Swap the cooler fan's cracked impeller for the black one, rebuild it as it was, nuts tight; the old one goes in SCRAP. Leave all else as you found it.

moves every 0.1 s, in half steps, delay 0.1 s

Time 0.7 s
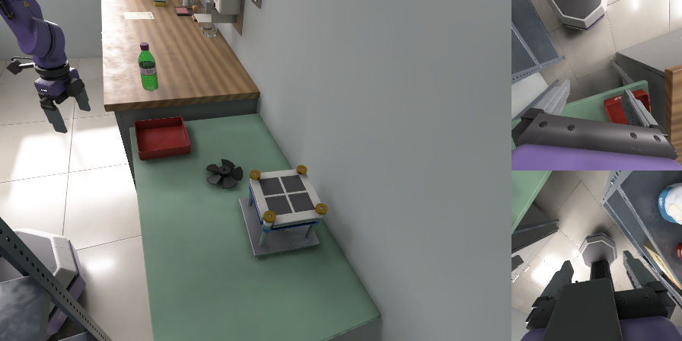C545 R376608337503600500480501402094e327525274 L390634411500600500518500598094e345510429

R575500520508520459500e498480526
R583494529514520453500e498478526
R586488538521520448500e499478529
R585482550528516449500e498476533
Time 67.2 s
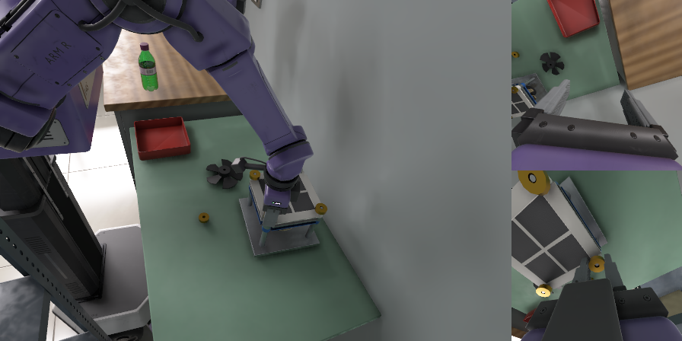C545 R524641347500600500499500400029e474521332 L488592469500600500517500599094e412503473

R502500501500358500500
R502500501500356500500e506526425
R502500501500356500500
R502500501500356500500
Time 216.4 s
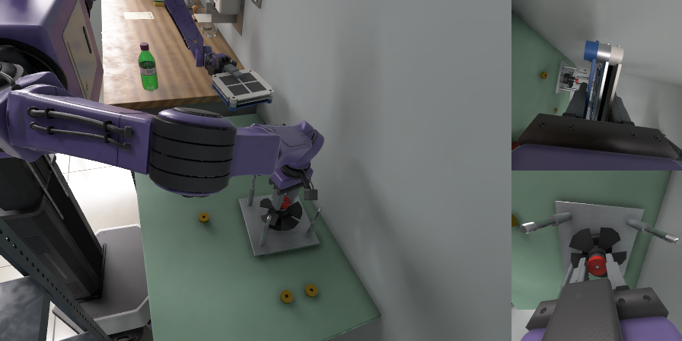C545 R536654368499600500586501550034e488560312 L501625473566500425500400500036e420554516

R501502496498640499500e501474518
R499502494498640499500
R499502494498638499500
R498502496498638499500e499468524
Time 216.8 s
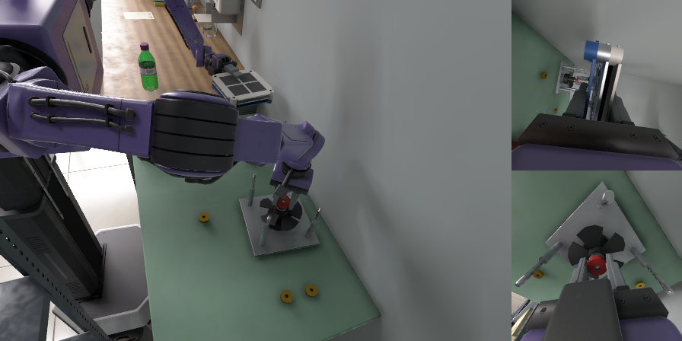C545 R537654368499600500594501465034e488556315 L502626473566500425500400500036e420554516

R496502495498638499500
R496502495500640500500
R495502496500640500500e499470532
R495502496499632502500
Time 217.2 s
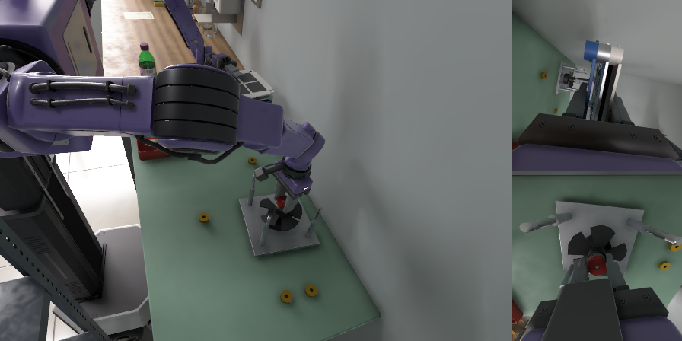C545 R537654368500600501542501409034e488551319 L502626473566500425500400500036e420554516

R495502496499596502500
R495502496499558502500
R494502498500546500500
R494502498500552500500e499490512
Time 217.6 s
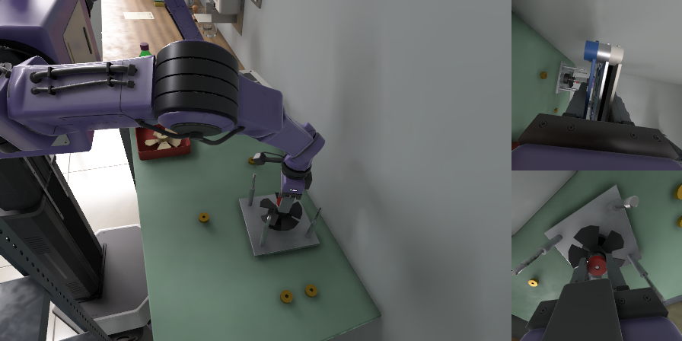C545 R537654368500600501492501400034e488547323 L502626473566500425500400500036e420554516

R494502498500546500500
hold
hold
R496502499
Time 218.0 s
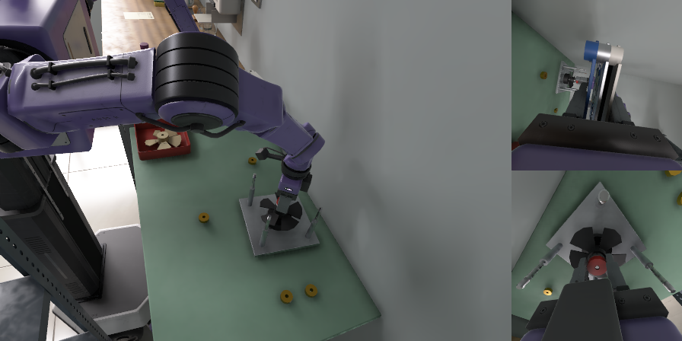C545 R537654368500600500470500405034e487546325 L502626473566500425500400500036e420554516

hold
hold
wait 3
R496502499499500502513
hold
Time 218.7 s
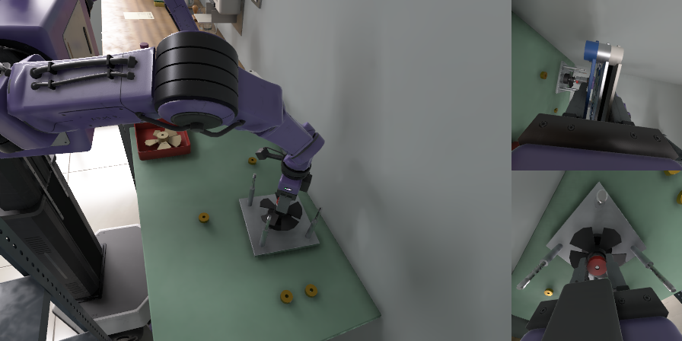C545 R537654368500600500469500405034e487545325 L502626473566500425500400500036e420554516

hold
hold
hold
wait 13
R498474499501504498500
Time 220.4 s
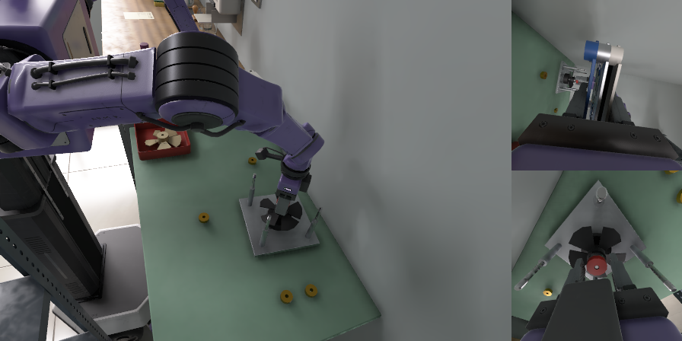C545 R537654368500600500469500405047e488546325 L502625473566500425500400500036e420554516

R498448499501506498500
R497412500500510500500
R496390502500512500500e470440480
R492374504500514500500e464434478
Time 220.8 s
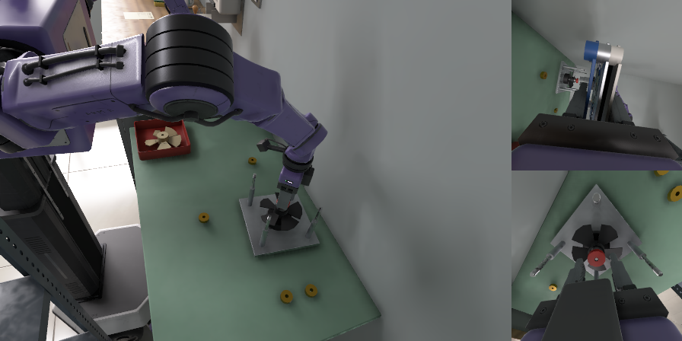C545 R536645368500600500466500406047e486541324 L502626473566500425500400500036e420554516

R492366504500516500500e461436479
R488366506500516503500
R487368508500516503500
R486380509500514503500
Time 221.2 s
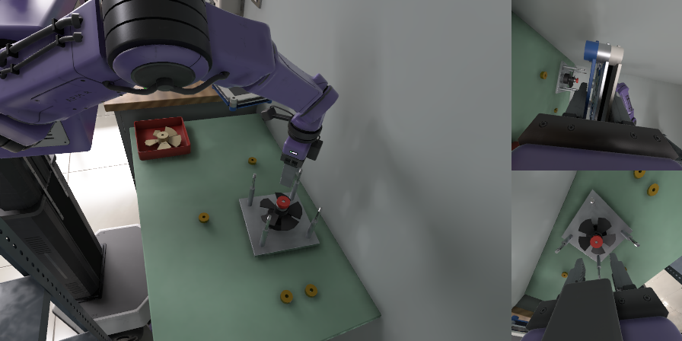C545 R535624368500600500458501409047e479530320 L502625473566500425500400500036e420554516

R487394508500512500500e465456494
R488414506
R492434504500506500500
R496460502
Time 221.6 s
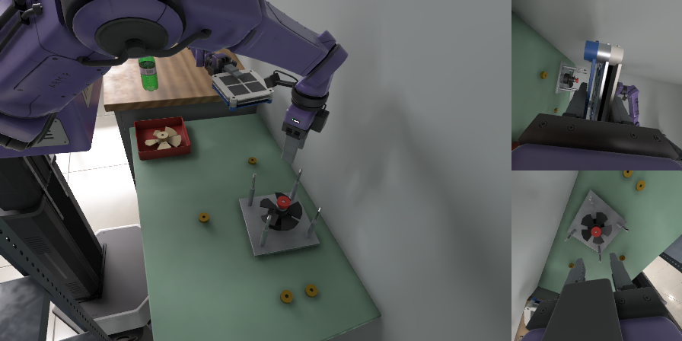C545 R533608370500600501453501412047e473522319 L501625473566500425500400500036e420554516

hold
hold
hold
hold
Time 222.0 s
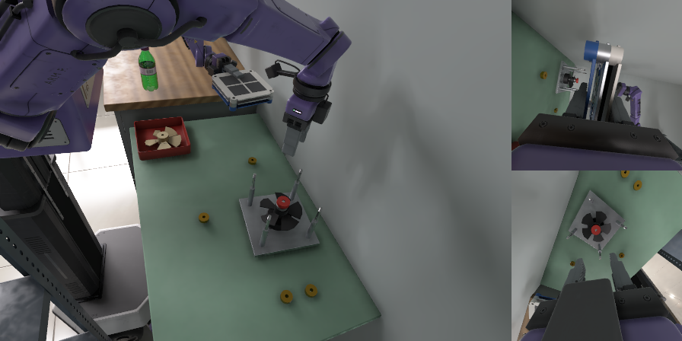C545 R533603370500600501451500413047e472520319 L502626473566500425500400500036e420554516

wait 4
L505498479
R498498499 L515498456498504499500
R498498499500502500500 L522496429498506499500
L530498413500508500500
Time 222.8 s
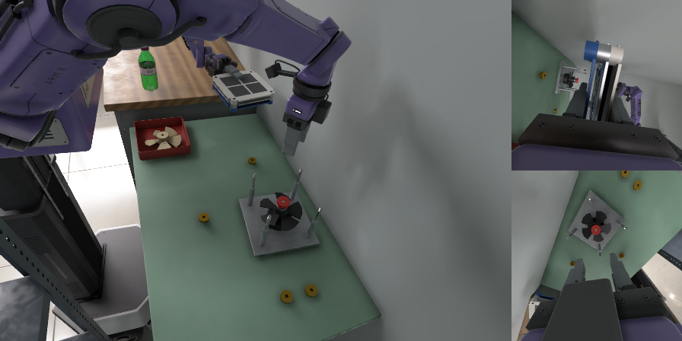C545 R533603370500600500451500413047e472520319 L502626471566500425500400500036e421554515

L534498400500508500500
R498500499500500500500 L537498393500510500500
L536498390498510499500
L537496388498510499500
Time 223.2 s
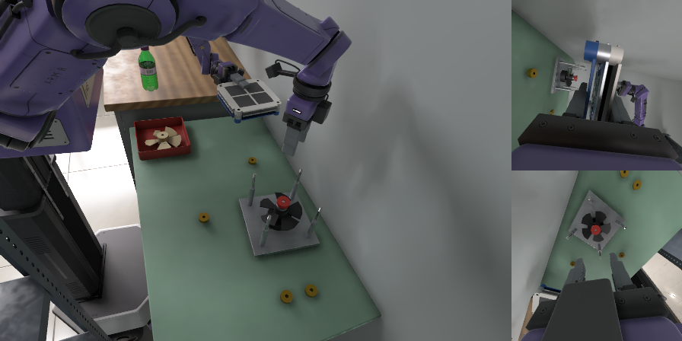C545 R533603370500600500451500413047e471520319 L508625455563500422500400500036e429555511

R500500500 L537496388498510499500
L537496388500510500500
L536496387500510500500
L537496388500510500500
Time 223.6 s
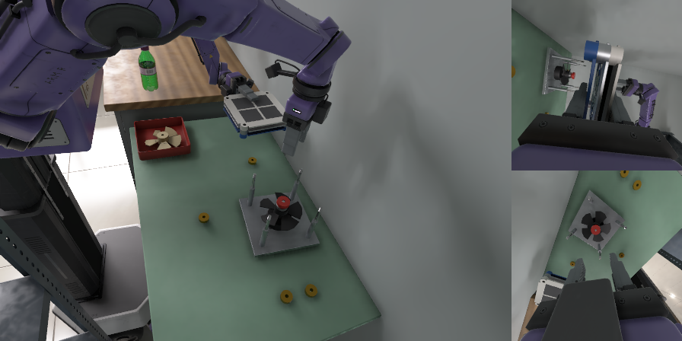C545 R533603370500600500451500413047e471520319 L515625437558500419500400500036e439557503

L536496387498510499500
L536496390498510499500e545524439
L536498390498510499500e542524436
L536496390500510500500e539522434
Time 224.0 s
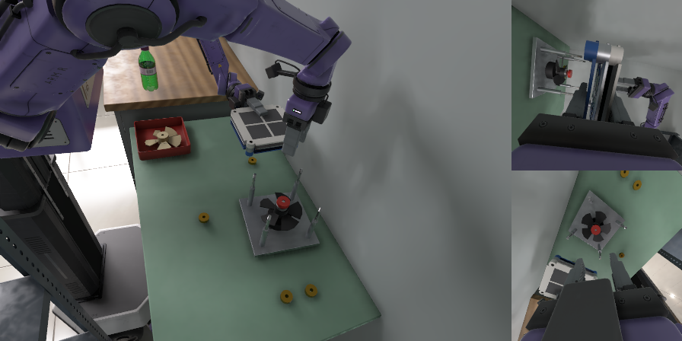C545 R533603370500600500451500413047e471520320 L521625419553500415500400500036e447559492

L537496388500510500500
L537498388500510500500
L538496391498508499500
L537496393498508499500
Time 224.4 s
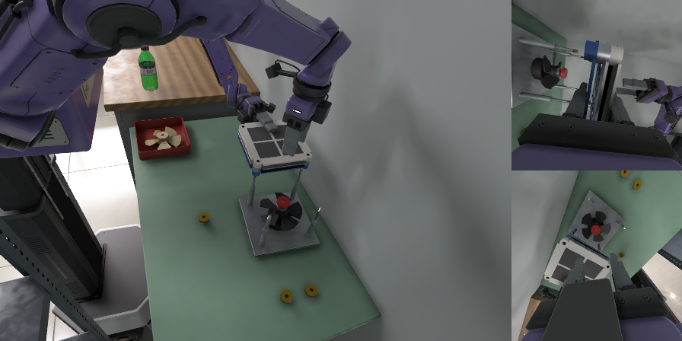C545 R533603370500600500451500413047e472520320 L527625401548501412500400499036e454563481

L535498402
L532502412
L526508427
L521512441
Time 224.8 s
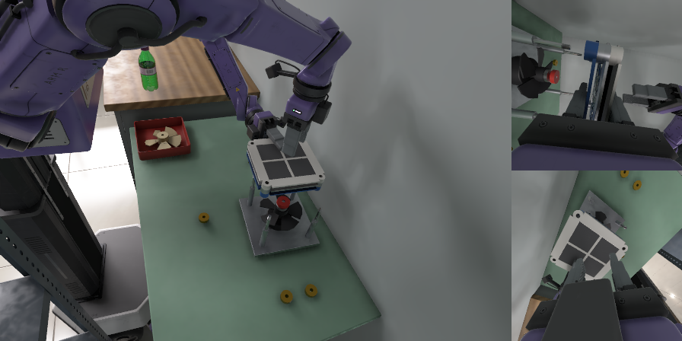C545 R533603370500600500451500413047e472520320 L533625384545500411500400500036e458567467

L514518461
L509522477
L504516491
hold
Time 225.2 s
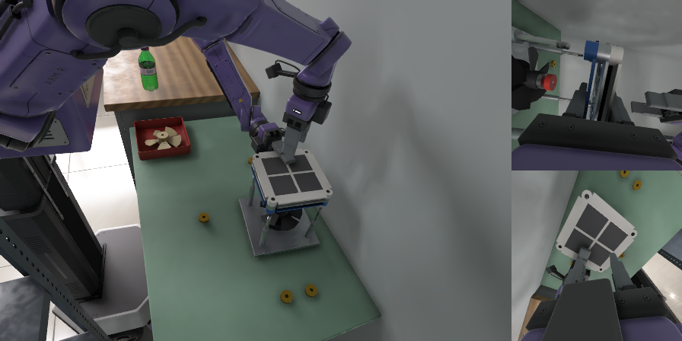C545 R533603370500600500451500413047e472520320 L536628376545500411500400500036e459572460

hold
hold
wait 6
L500500500
L500506500
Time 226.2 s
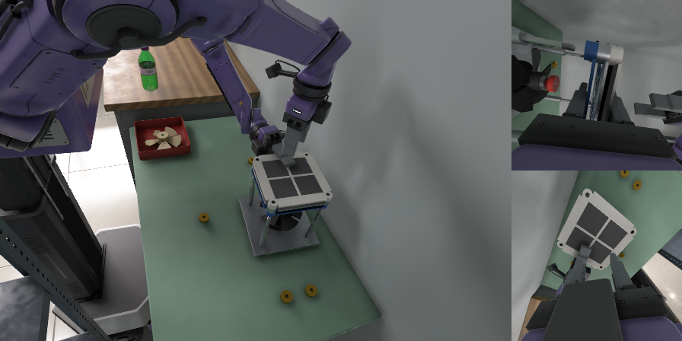C545 R533603370500600500451500413047e472520320 L537629376545500411500400500036e459574459

L500510500
L500512500
L500512500
L499512502
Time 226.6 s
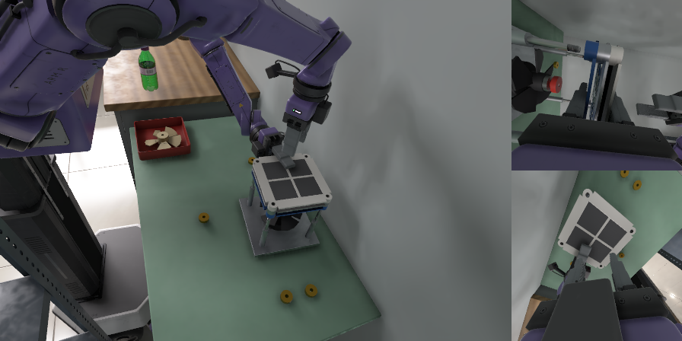C545 R533603370500600500451500413047e472520320 L537631375545500411500400500036e459575458

L499510502
L499510502
L498510499
L498510499
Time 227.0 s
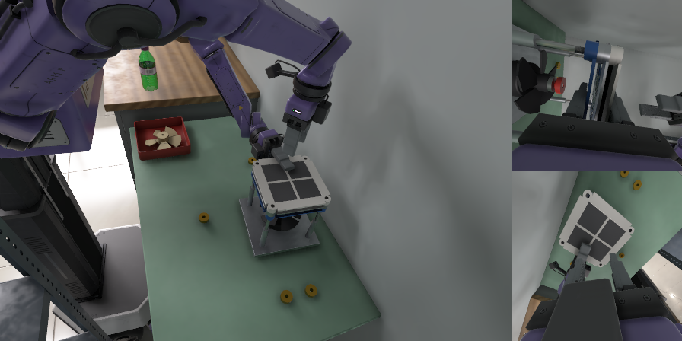C545 R533603370500600500451500413047e472520320 L537633376545500411500400500036e459577458

L498508499
hold
L500502500
hold
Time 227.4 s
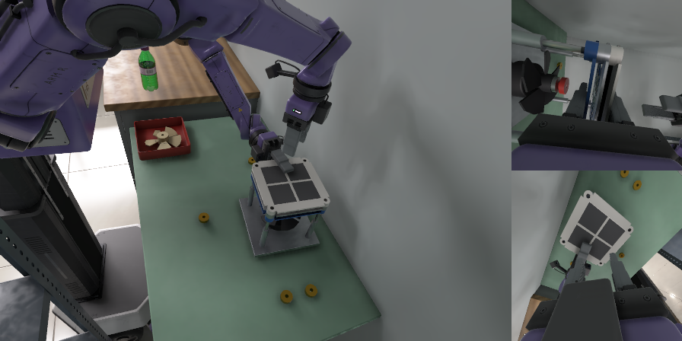C545 R533603370500600500451500413047e472520320 L537635375545500411500400500036e459578457

hold
L497498500
hold
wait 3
L500510500
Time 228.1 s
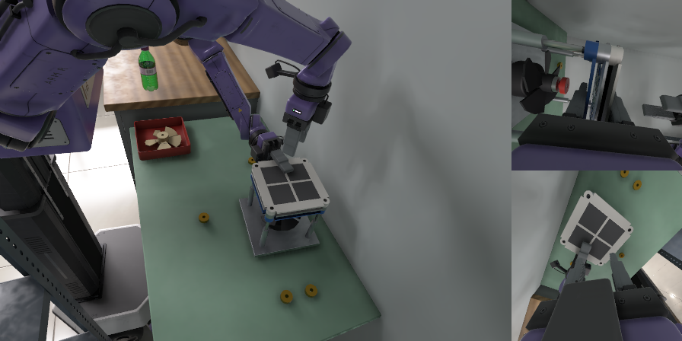C545 R533603370500600500451500413047e472520320 L537635376545500411500400500036e459578457

L500522500
L498532499
L500536500
L499538502
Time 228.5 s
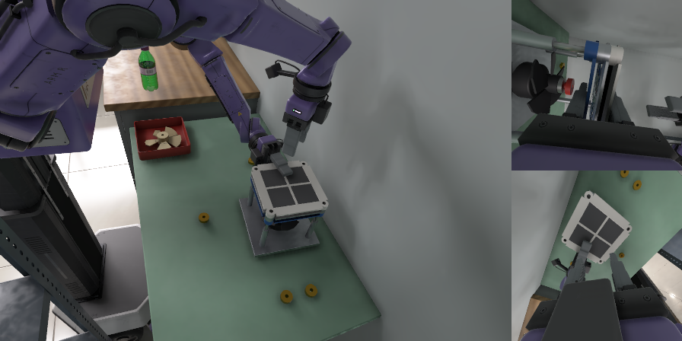C545 R533603370500600500451500413047e472520320 L537638375545500411500400500036e458581456

L499538502
L498534499
L498530499
L498520499
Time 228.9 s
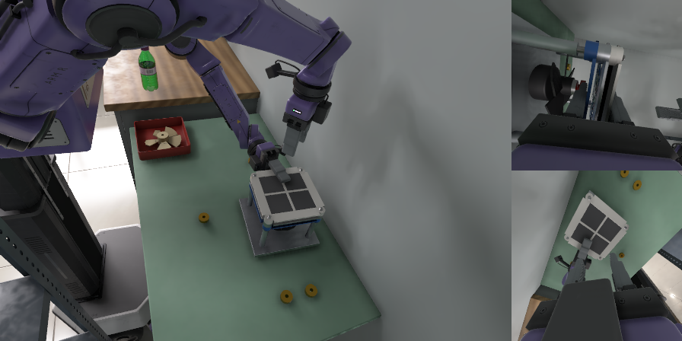C545 R533603370500600500451500413047e472520320 L537644376545500411500400500036e457587453

L497508500499500502516
hold
L499502502500500500500
hold
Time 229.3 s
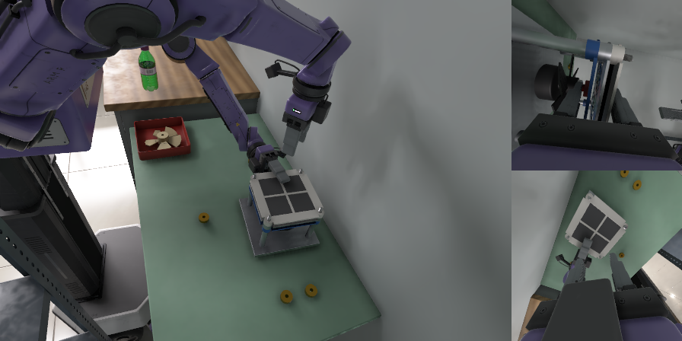C545 R533603370500600500451500413047e472520320 L536647375545500411500400500052e456590452

hold
hold
R506516482500490500493 L491500518e501494526
R514534463500478500500 L480500540
R525560439500464500500 L470500565
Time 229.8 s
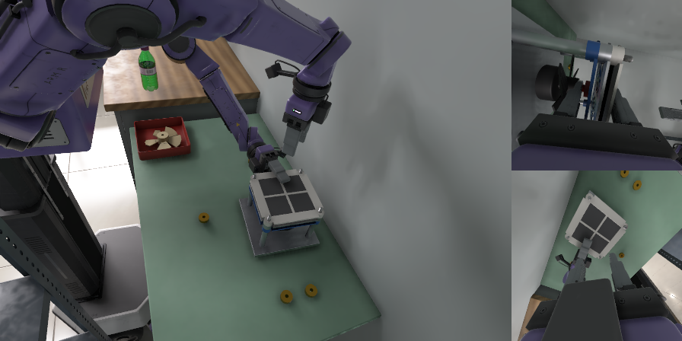C545 R533604370500600500452500413040e472521319 L536647376545500411500400500052e456590452

R533576425500454500500e525554449 L462498579
R537588413500448500500e526564445 L458492588
R538594408500446500500e523570445 L455488591
R536596407498446499500e521572451 L457484585
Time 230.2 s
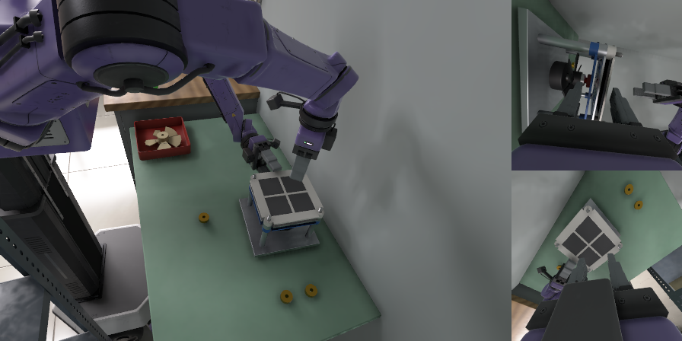C545 R537613361500600501469500405040e475528312 L532647386545500411500400500052e457584464

R538596408498444499500 L460484578
R536596410498444499500 L467484565
R536598410500444500500 L475486551
R535600412500444500500 L485492531
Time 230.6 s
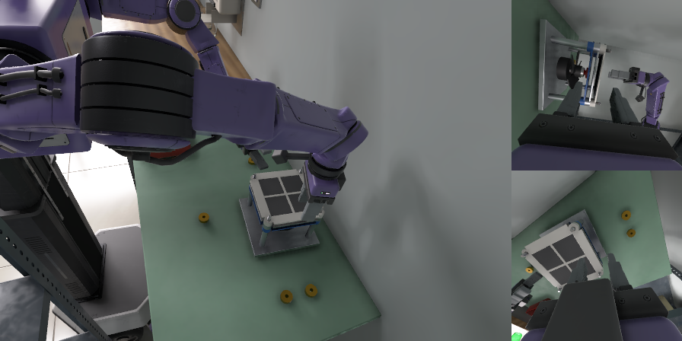C545 R544630344499600500504500400040e479540305 L524644401545500411500400500052e455578476

R534602413500444500500 L492496514
R533604418500444497500
R533604422500446497500
R529600434500450497500e514582498
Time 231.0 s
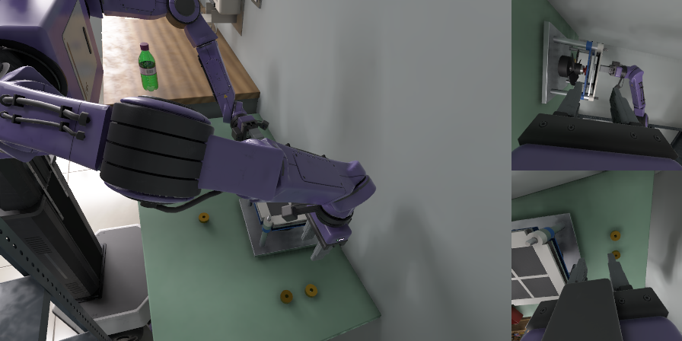C545 R549645331499600500531501405040e482553301 L522643404545500411500400500052e454576479

R524592448498456499500
R516576465500464500500
R509560477500472500500
R506538489
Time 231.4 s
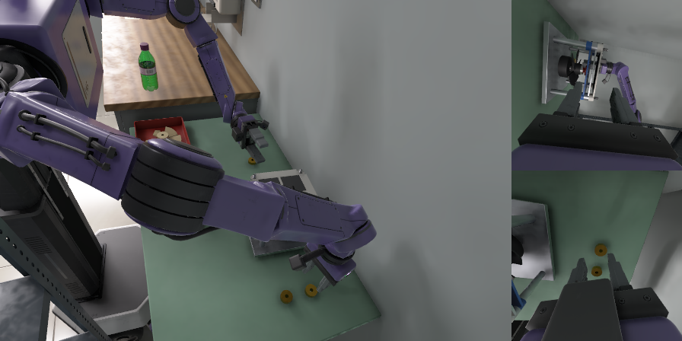C545 R554663320499600500558500419040e484565302 L522643404545500411500400500052e454575479

R502518497500492497500
hold
hold
hold
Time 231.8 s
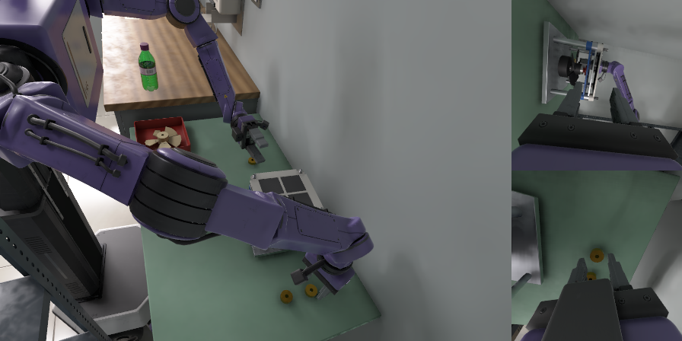C545 R555667318500600500564500423040e485569303 L522643405545500411500400500052e454576479

hold
L501500498
L505502496502498504500
L513506492506496509500e501496498
L522510487510494517500e502488494
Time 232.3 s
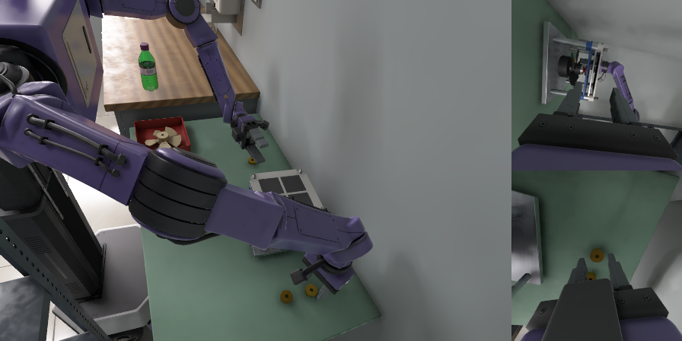C545 R555667318500600500564500423040e485568303 L522643404545500411500400500052e454576479

L530514483514490525500e506484489
L537518480516486532500e505478486
L543524479519482539500e506476482
L546526482521478545500e508476479
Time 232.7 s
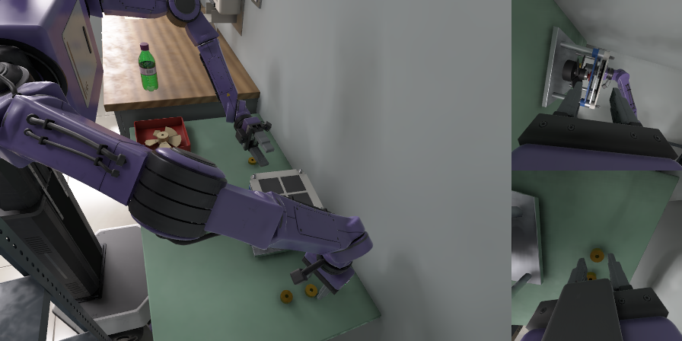C545 R555667318500600500564500423040e485569303 L526645402548509413510401495052e455574477

L548526486522472551500e510472473
L544528490524466555500e508466469
L541524495525458558500e508464469
L532524504527452562500e505460469
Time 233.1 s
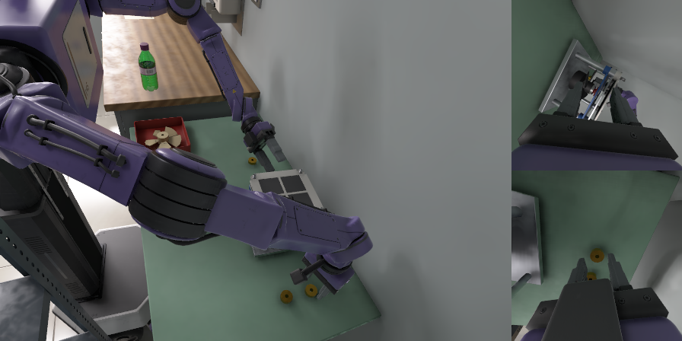C545 R555667318500600500564500423040e485569303 L535650399554535423540409487052e457569473

L523520509525446563500e505462466
L511516518525442563500e503462465
L501516533524434562500e502464467
L490528557519422566500e501474471
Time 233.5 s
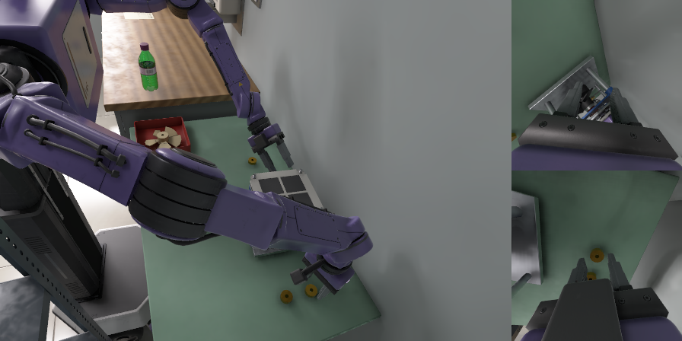C545 R555667318500600500564500423040e485569303 L539653400555563446572431492052e458563468

L477544585512406571500e501490481
L462556602508396573500e502504487
L445558601507396572500e503514492
L434548590506402566500e502514497
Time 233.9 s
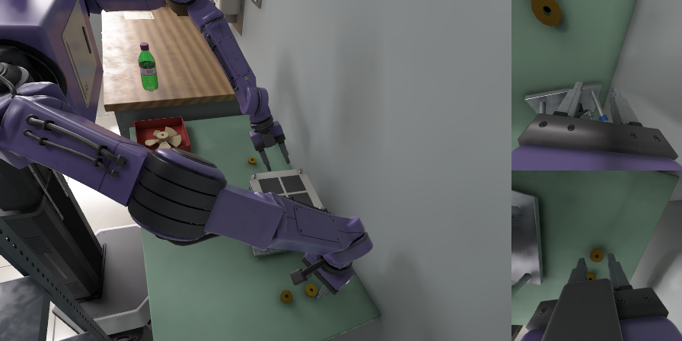C545 R555667318500600500564500423040e485569303 L537658409547584472588458522052e458561464

L428536574505412561500e502512497
L430526558505424554500e502512497
L438518544507438545500e504514495
L447512531506452536500e502512497
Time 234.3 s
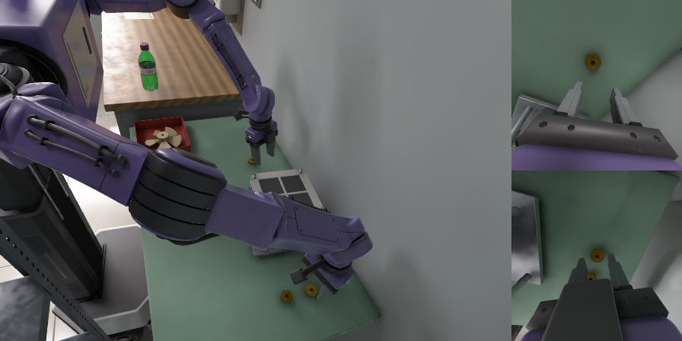C545 R555667318500600500564500423040e485569303 L526666424518598495570491571052e458562464

L460506520505466526500e500508500
L474502511503478517500
hold
hold
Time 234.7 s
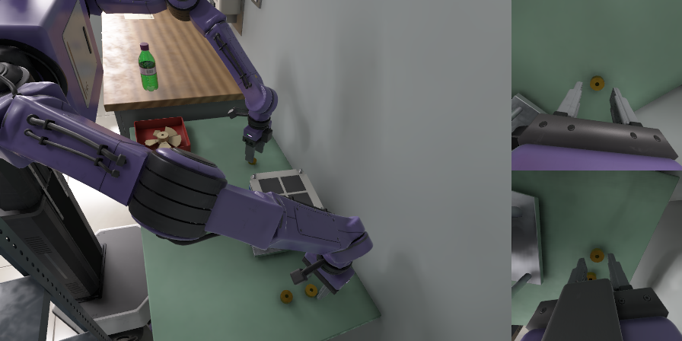C545 R555667318500600500564500423040e485569303 L519667428502600499554499584052e458564464

L499500502502500501500
hold
hold
R500502500 L500504500500500500488
